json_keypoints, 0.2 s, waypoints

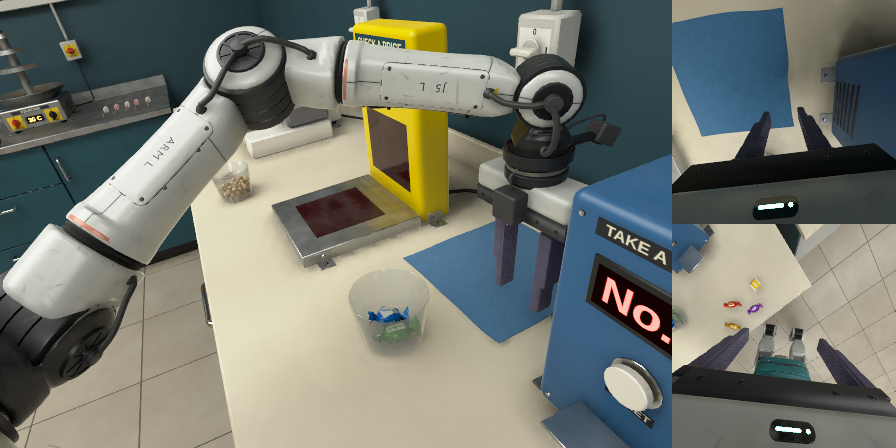R 371 33 322, 0 0 -100, 0 -100 0, 128. L 443 573 65, 0 1 -100, 75 -66 -1, 50. Camera 434 116 457, -41 75 -52, 91 39 -15
{"right": {"points": [370.7, 32.8, 442.2, 370.8, 107.1, 322.4, 370.9, -40.9, 322.1]}, "left": {"points": [443.2, 572.1, 185.1, 469.2, 549.7, 64.8, 416.7, 596.0, 65.3]}}

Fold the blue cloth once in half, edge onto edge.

{"right": {"points": [370.8, 33.2, 442.1, 370.9, 107.4, 322.2, 371.0, -40.6, 321.9]}, "left": {"points": [442.0, 575.6, 162.1, 466.9, 551.3, 42.0, 416.0, 599.4, 42.1]}}
